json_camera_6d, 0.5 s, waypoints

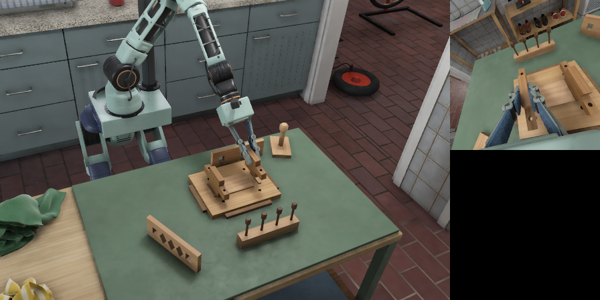R 85 21 1398, 35 94 -2, -89 33 -31, 17. Base. Camera 1017, 6 -77 -63
{"arm": {"position": [0.085, 0.021, 1.398], "rotation": [0.282, -0.121, -0.952, -0.893, 0.328, -0.307], "gripper": 0.017}, "base": [0.000, 0.000, 0.000]}

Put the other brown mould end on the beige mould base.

{"arm": {"position": [0.084, 0.024, 1.400], "rotation": [0.283, -0.118, -0.952, -0.893, 0.331, -0.307], "gripper": 0.009}, "base": [0.000, 0.000, 0.000]}
